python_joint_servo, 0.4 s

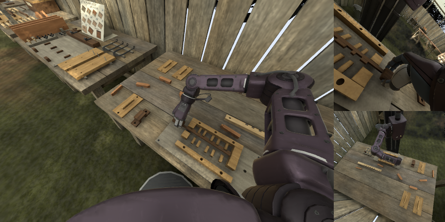R joints 89 40 -109 98 126 -71 -95, 389 -99 57, -3 -2 -100, -76 65 1, 29, tips 13 19 104, 20 60 105, 5 60 105, -9 35 47, -18 35 43. Torso joints 648. Base. Camera 123 -7 539, 58 -4 -82, -7 -100 0
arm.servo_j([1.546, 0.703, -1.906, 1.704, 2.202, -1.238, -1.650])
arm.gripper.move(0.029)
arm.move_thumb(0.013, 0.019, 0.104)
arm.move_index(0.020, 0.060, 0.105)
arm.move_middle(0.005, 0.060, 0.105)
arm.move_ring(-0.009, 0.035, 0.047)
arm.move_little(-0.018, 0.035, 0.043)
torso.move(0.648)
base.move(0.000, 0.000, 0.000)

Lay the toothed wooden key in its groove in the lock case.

arm.servo_j([1.496, 0.704, -1.911, 1.692, 2.177, -1.203, -1.658])
arm.gripper.move(0.014)
arm.move_thumb(0.015, 0.041, 0.097)
arm.move_index(0.019, 0.048, 0.102)
arm.move_middle(0.005, 0.049, 0.101)
